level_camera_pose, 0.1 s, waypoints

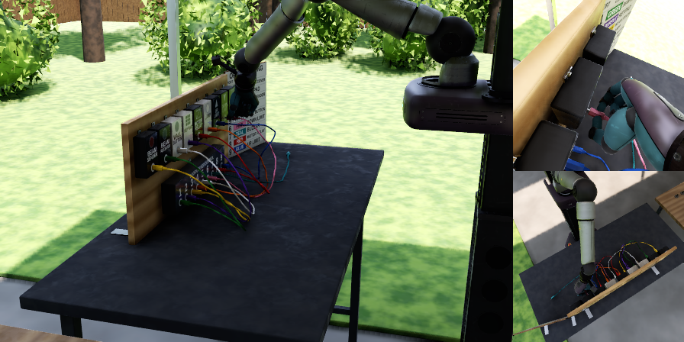R -76 471 1969, -35 94 -3, 31 14 94, 1, tips 18 34 106, 19 56 108, 6 45 62, -10 43 56, -22 42 51. Base. Camera 645, 0 31 95, 100 0 0
R481618742465594497531514594001t500500500i500500500m500500500r500500500l500500500 B500500500

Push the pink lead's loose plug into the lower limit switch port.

R479618743465594497530514594000t502518491i503483488m500499500
